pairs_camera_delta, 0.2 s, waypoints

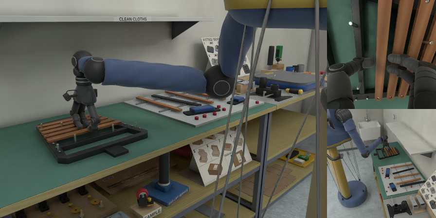R -297 78 1178, -2 96 29, -68 -22 70, 30, tips 0 -28 159, 15 24 159, -15 24 159. Base. Camera 1199, 0 -96 -28

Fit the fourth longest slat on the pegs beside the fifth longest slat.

position x=+0 y=+1 z=+1 rotation rx=-0.1 ry=+0.0 rz=-0.1 grip=+5 thumb thumb_x=+0 thumb_y=-1 thumb_z=+0 index index_x=+0 index_y=+6 index_z=+1 middle middle_x=+0 middle_y=+6 middle_z=+1 | base forward=+0 left=+0 turn_left=+0.0
